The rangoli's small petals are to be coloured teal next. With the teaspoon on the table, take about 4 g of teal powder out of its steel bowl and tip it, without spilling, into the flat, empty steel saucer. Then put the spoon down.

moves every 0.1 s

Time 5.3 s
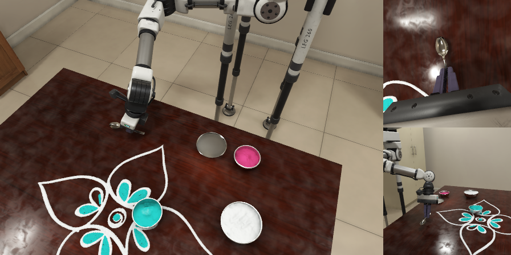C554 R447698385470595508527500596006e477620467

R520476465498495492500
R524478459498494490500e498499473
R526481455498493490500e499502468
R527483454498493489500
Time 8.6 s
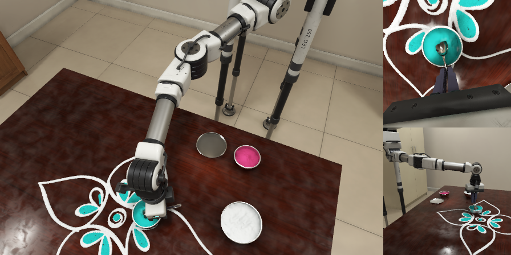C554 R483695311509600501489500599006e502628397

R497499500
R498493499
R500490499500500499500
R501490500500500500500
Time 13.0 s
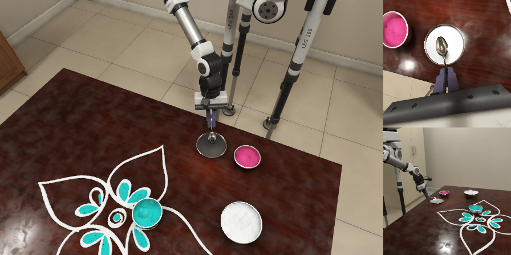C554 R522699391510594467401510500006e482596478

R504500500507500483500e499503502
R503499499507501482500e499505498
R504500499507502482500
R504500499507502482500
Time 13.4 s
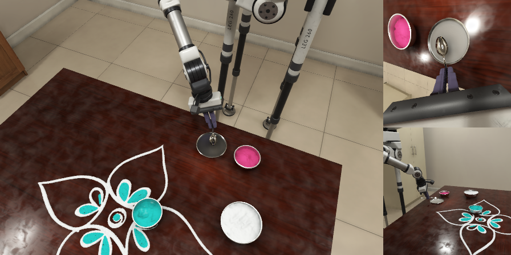C554 R524699391533591476406534504006e482598479

R504499500507502482500
R503498500507503482500
R503498500507504483500
R502498499506504483500
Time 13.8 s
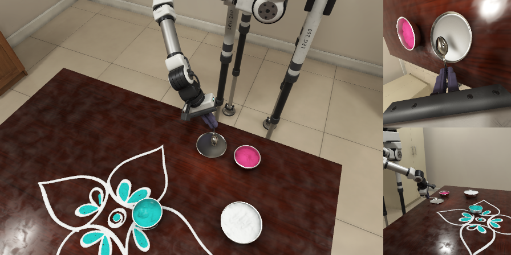C554 R525698390554583483418556512006e480609481

R501497499506504482500
R501497499506504482500
R501497499506504483500
R501497499506505483500
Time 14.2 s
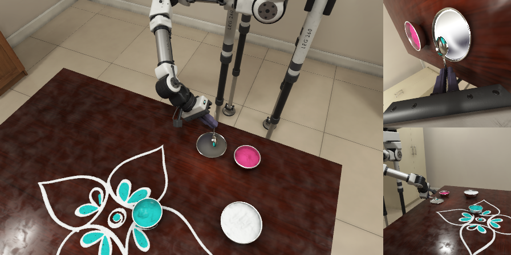C554 R525697390572568486435573522006e480620481

R501496499507506483500
R501497499507506483500
R501497499506506483500
R501497499506507483500
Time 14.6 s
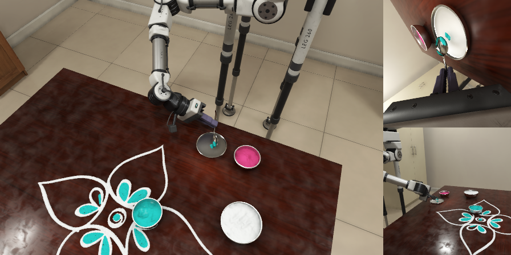C554 R525695389585550484457584534006e480629481

R501497499506507484500
R501497499505506487500
R500498499503505490500
hold
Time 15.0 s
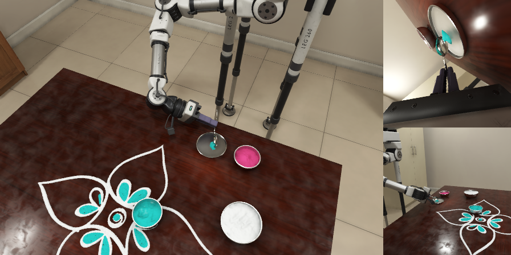C554 R525694389591536480475587542006e482635482

R500500500501501498500
hold
R500500500500500500500
hold
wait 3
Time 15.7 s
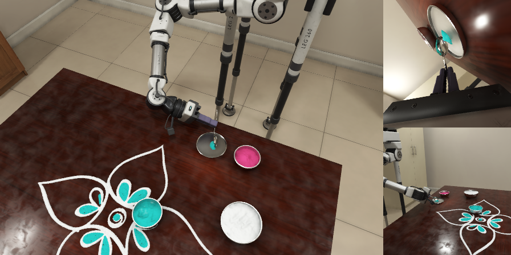C554 R525694389591536480475587542006e482636482

hold
hold
hold
Re503508504
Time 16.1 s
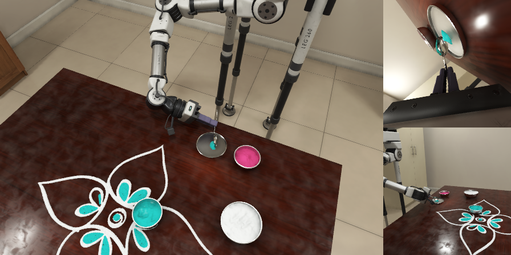C554 R525694389591536480475587542006e482636482

R501500500e506518506
Re509525508
Re511529508
R500500499e512530507
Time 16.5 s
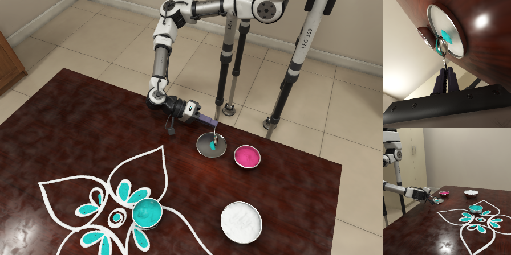C554 R525694389591536480475587542006e485645485

R500497499e510523505
R500492499e507513504
R500489500499500501500e502502503
R500489501498499504500e499494503
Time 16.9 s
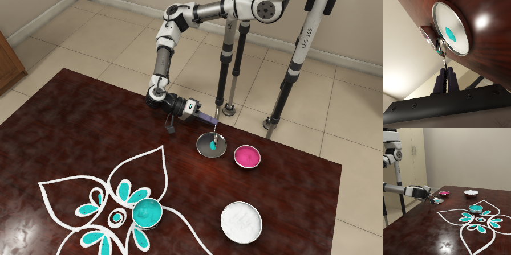C554 R525691389591537480474587542006e488651487

R499492501496497511500e496486504
R498495502494496518500
R497498503493496524500
R496500503492496529500
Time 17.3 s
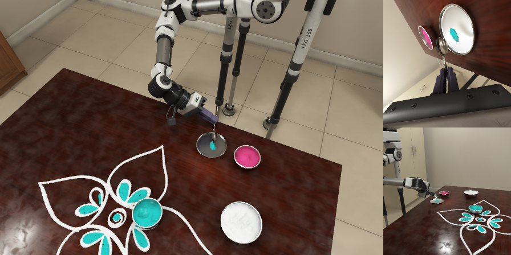C554 R524689390579558480449580532006e486643490

R495501503492498531500
R494501503492500532500
R490499503494505532500e501459514
R485498503497510531500e502459514
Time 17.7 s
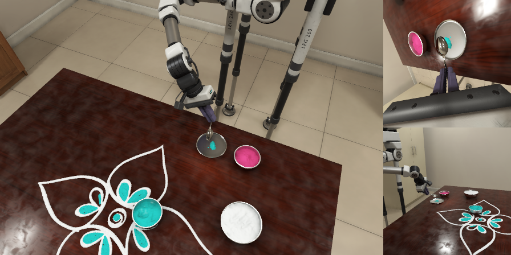C554 R521690391544585472419552528006e485627496

R476498504499516528500e503459511
R468498505500520525500e504464506
R462499505502523522500e501470500
R459498504504525520500e498481491
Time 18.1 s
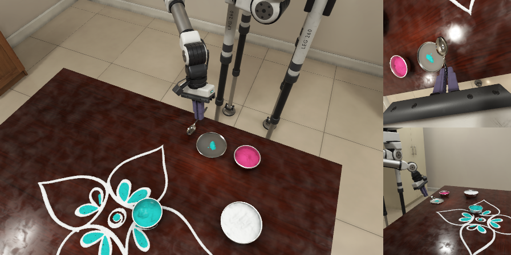C554 R508689393504594466418522553006e486613498

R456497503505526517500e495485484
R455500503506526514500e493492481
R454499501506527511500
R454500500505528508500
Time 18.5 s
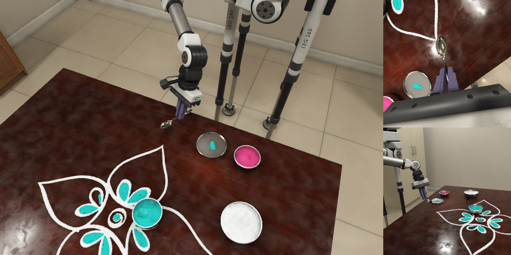C554 R490689393476594478441504581006e484608492

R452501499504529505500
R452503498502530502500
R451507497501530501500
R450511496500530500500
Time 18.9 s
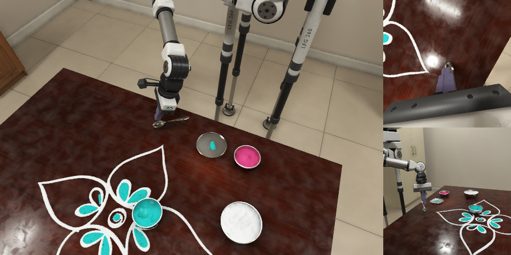C554 R470690392467594493480500598000e481610484

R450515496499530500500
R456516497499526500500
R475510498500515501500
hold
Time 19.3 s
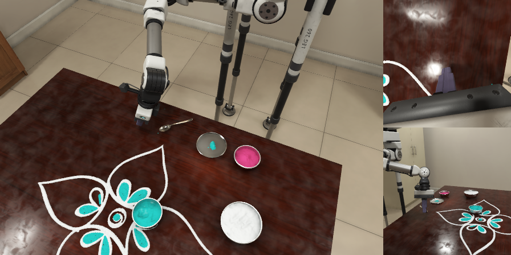C554 R456695390466594502510501600000e479616476

hold
hold
hold
R508500501500495500532
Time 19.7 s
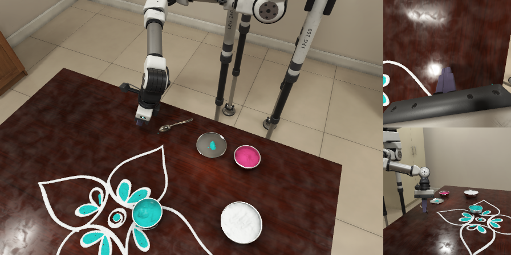C554 R456695390466594502509501600000e479616476

R518500503500489500500
R529500506500482500500
R538501507501478500500
R545503508501475499500
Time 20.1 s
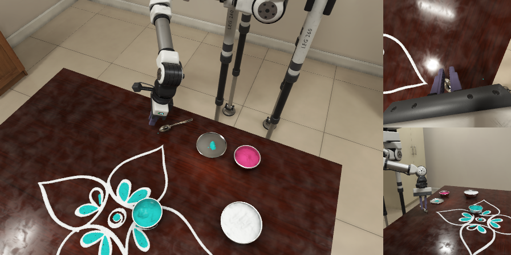C554 R466695392466594495487501599013e480614482

R548504509500474499500
R548506509500478499500
R545508509500484500500
R535513507500492500500
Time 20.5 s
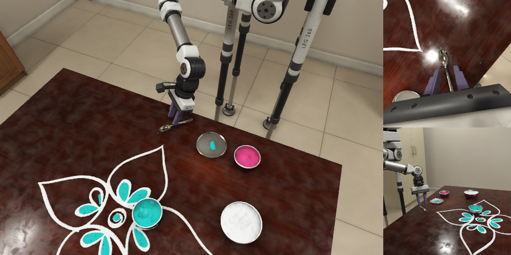C554 R487698397469594485456500590032e482613488

R524517506
R513516503
R505513501
R500511500
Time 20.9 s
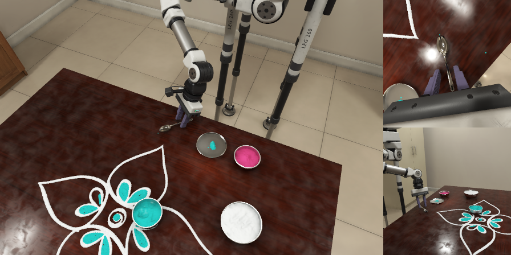C554 R492704398469594484456500590032e482618487

R499509500
R499505500
R500502500
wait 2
R500501500
R500500500501499500468
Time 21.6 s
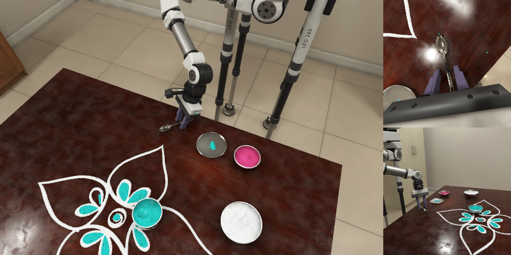C554 R492706398469594484456500590032e482619487

hold
R500499500500500500500
hold
hold
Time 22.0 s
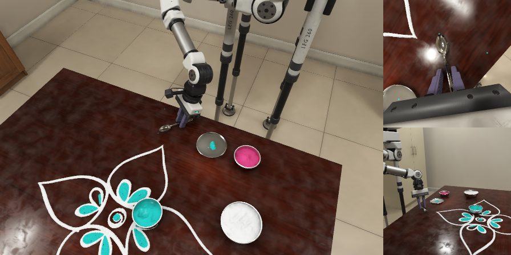C554 R492706398469594485455500589014e482619487

hold
hold
hold
R500498499
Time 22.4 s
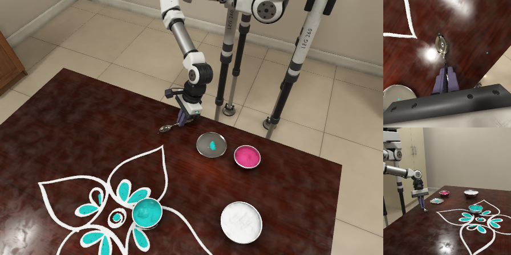C554 R492706398469594485455500589006e482619487

R500488495501500499500
R499477489501500497500
R499472481502500496500
R499473472503500494500
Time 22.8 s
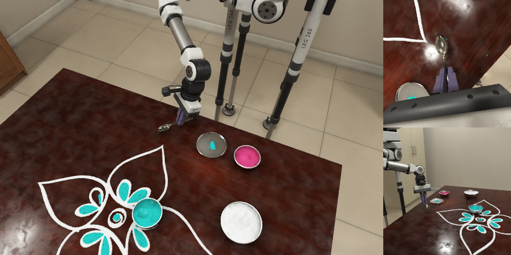C554 R492698394473595486455500589006e481615484

R499475461504500492500
R498476454505500490500
R499478449505500489500
R499481447505500489500
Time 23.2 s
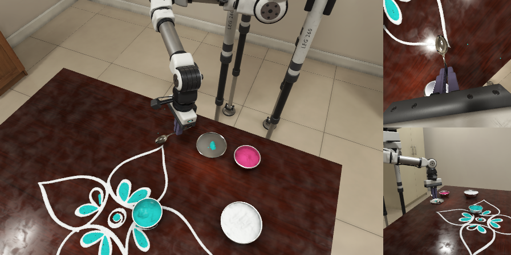C554 R492687374488599494455500589006e478612466

R498485446505500489500
R497487446505500489500
R497490446505500489500
R497493445505500490500
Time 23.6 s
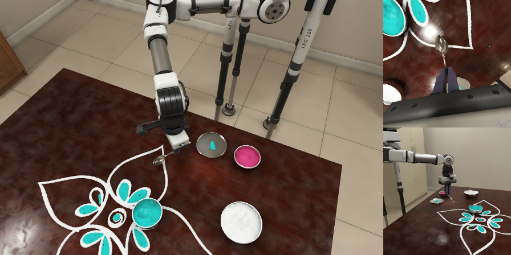C554 R491682351504600502455500589006e479614443

R497497445505500490500
R496500445505500490500
R495502449505500490500
R496504453505501491500
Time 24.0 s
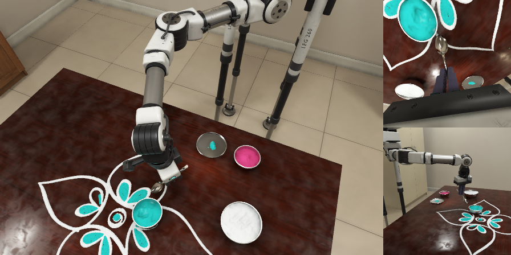C554 R490681332518598509454500589006e488618416

R496505462504501493500
R497505472502500496500
R497503485501500498500
hold
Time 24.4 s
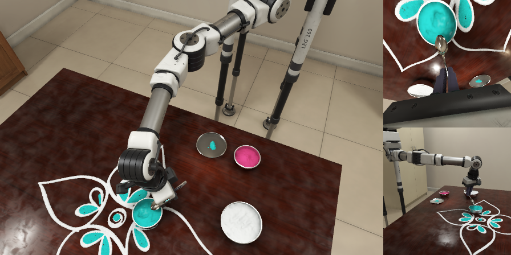C554 R490683319527595513455500589006e500622398

hold
hold
hold
R498508499
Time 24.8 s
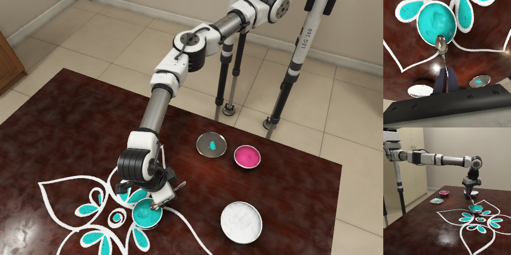C554 R489683319526596513455500589006e501622398

R496515498
R494517496
R492513495499500502500
R492510495498500504500
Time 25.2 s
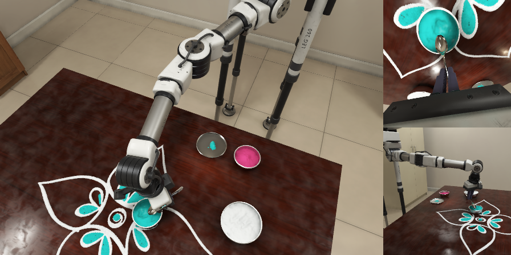C554 R487689318526596513455500589006e504625394

R491509496497500507500
R491508496496500509500
R491507496495500510500
R492507497494500512500
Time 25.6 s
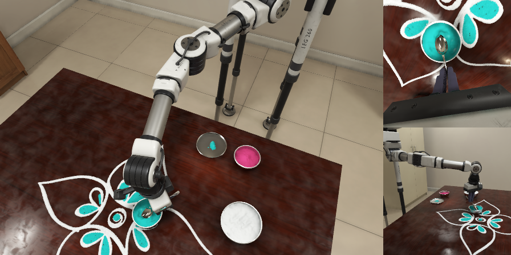C554 R484693316515599508455500589006e501624398

R494506497494500512500
R497499498
R500493500499499501500
R501491501
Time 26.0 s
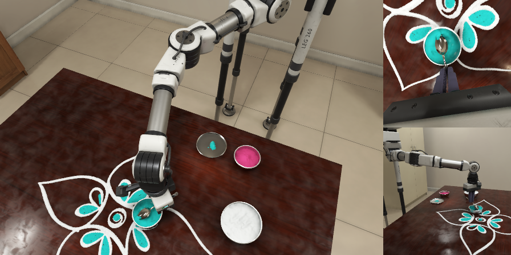C554 R482693315504600502455500589006e497622402

R502492501499500502500
R503496500496500508500
R503501501493500513500
R503505502492500516500
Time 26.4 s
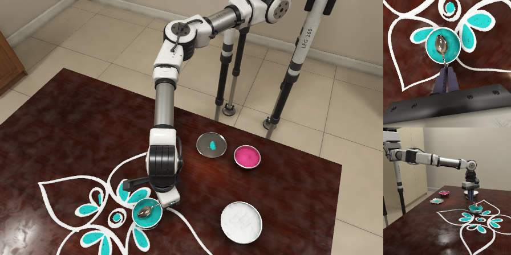C554 R483691316494600497455500589006e494619406

R503506502491500517500
R504504501491499517500
R505501503492498515500
R507498511494496511500
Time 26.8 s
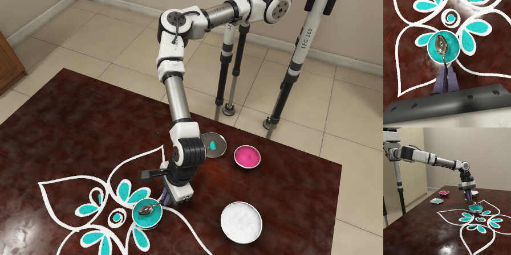C554 R485693317470594484453500588006e490614412

R510496519496492507500
R512495526498490504500
R514496529499488502500
R516497533500487500500
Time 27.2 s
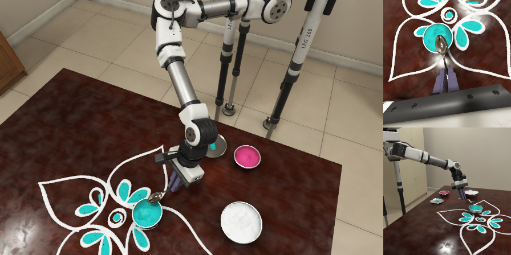C554 R490691326467591476443500582006e485609423

R517498537500485499500
R518498539501484500500
R520499541501483500500
R520499542501482499500
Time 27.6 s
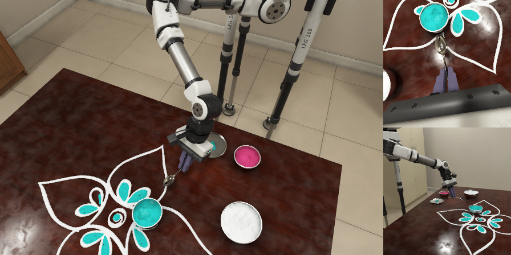C554 R498690345473591469424500565006e481605438

R520500543500482499500
R519500542500482499500
R519501542500482500500
R519502542501481500500
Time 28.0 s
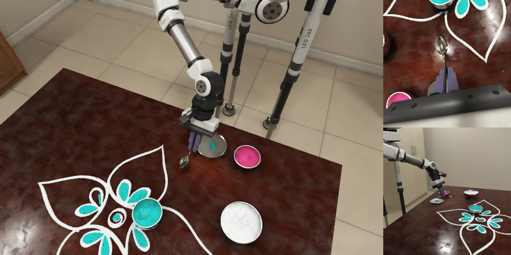C554 R505690362482591463410500543006e479601456

R519504542501481499500
R518504540500481499500
R518505538500482499500e507489536
R517508536501483500500e508489528
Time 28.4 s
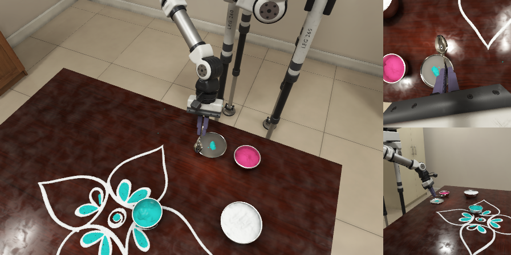C554 R513692379493591460402500518006e481598472

R514511532502485500500e506491524
R512513527502487499500e505496517
R510513522502490499500e503497511
R508512516502492500500e501499506
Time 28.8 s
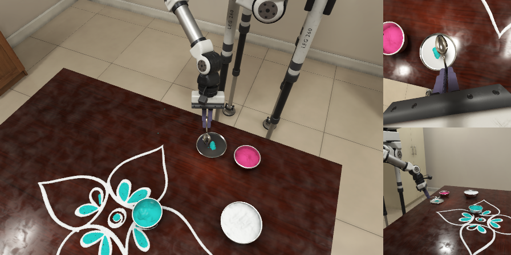C554 R517697388500592461400501502006e483595480

R505509511502495500500e501500502
R502505506501497500500e501500500
Re500498501
hold
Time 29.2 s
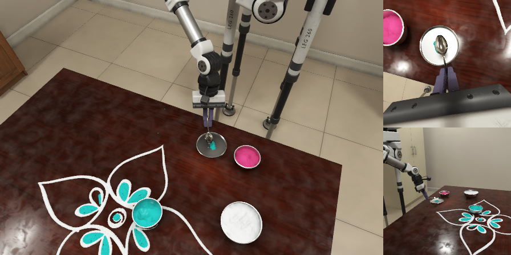C554 R518699391502593462400500496006e483595481

R500500500
hold
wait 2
R500500500503500495500e500498500
R500499500505500489500e501498500
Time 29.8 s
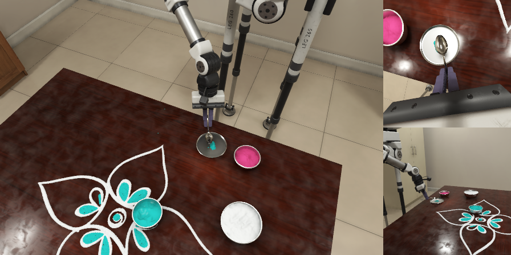C554 R518699392506594465400505496006e483595481

R500498499507501485500e500503502
R500498498507501483500e498512505
R500498499507501482500
R500498499507501482500
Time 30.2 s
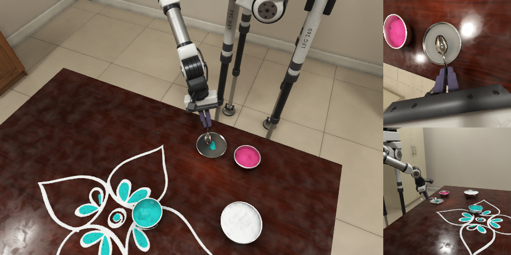C554 R518698391525593473403526499006e482598482

R502498499508502482500
R502498499508503482500
R501497499507503483500
R501497499507503483500
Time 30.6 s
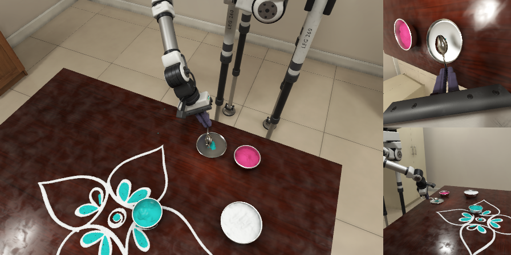C554 R519697391547586482413549506006e481608482

R501497499507503483500
R501497499507504482500
R501496500507505482500
R502496500507505483500
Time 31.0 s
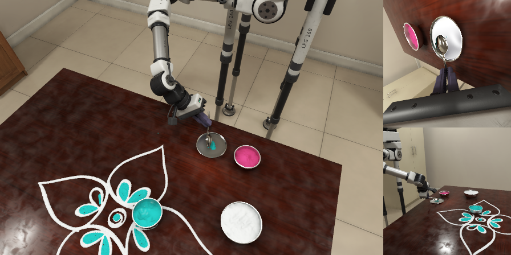C554 R519695390569572487430570518006e480617481

R501497499507505483500
R501497499507506483500
R501497499506506483500
R501497499506506484500
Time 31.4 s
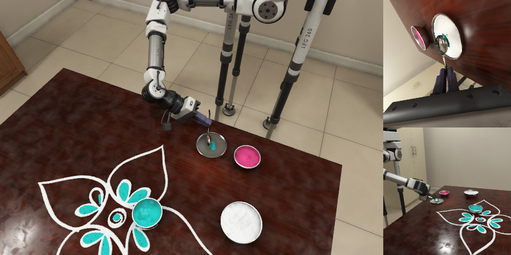C554 R519694390581557487448581528006e480626480

R501497498506507484500
R501497498506507484500
R501497499505506487500
R500498499504505490500
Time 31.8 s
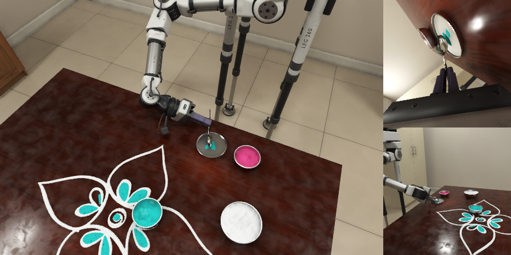C554 R519692389591538483471587540006e481633480

R500498500
R500500500501501498500
hold
hold
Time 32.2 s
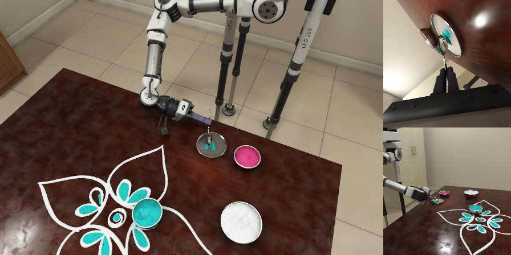C554 R519692389592535482475587542006e481634480

hold
hold
hold
hold
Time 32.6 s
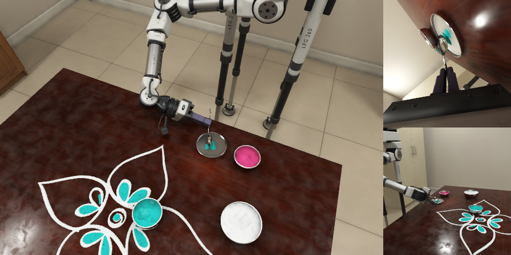C554 R519692389592535482474587542006e481634480

R500499501498498505500
R500498501495495511500
R498496502493494520500
R497496503491494525500
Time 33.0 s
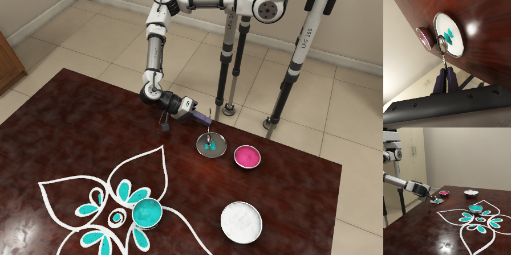C554 R519691390584552484455583533006e480629481

R496495503490496530500
R495495503490499532500
R493495503492503533500
R489496504494508532500
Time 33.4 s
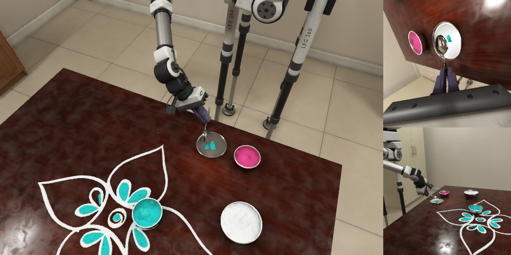C554 R517690391553581476423558525006e482609487

R483497505496513530500e515437505
R476497506498518528500e516447502
R469497505500522525500e513466502
R464498504502524522500e506490504
